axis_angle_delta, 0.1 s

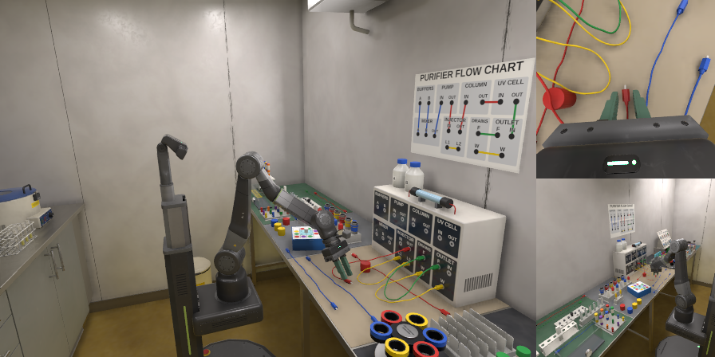R 455 -321 33, 23 -44 -87, -88 -47 0, 26. Base. Camera -112 -1289 683, 26 94 -23, 96 -28 -4

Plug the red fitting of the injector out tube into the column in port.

position: 0.0 0.0 -1.4; rotation: -0.25 -0.97 -0.04 0.1
base: 0.0 0.0 0.0
